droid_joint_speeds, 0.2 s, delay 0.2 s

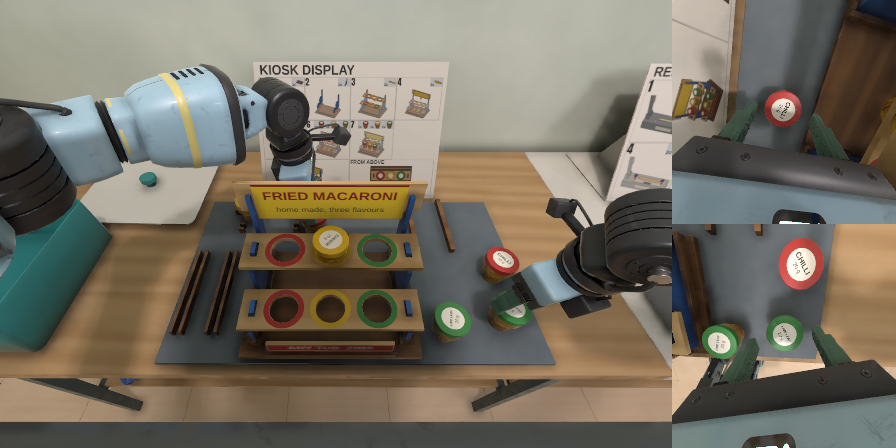R joints 121 72 -108 136 -105 74 -129, 378 -292 96, 17 4 -98, 25 -97 0, 74. L joints 114 16 -100 70 100 -73 -37, 586 49 96, 0 -17 -99, -100 0 0, 74. Torso joints 434. Base. Head 0 50. Camera 176 0 520, 64 0 -77, 0 -100 0

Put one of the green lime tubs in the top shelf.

[-0.14, -0.06, -0.06, -0.04, -0.20, -0.07, 0.07, 0.32, 0.00, 0.00, 0.00, 0.00, 0.00, 0.00, 0.00, 0.33, 0.000, 0.000, 0.000, 0.00, 0.00, 0.00]
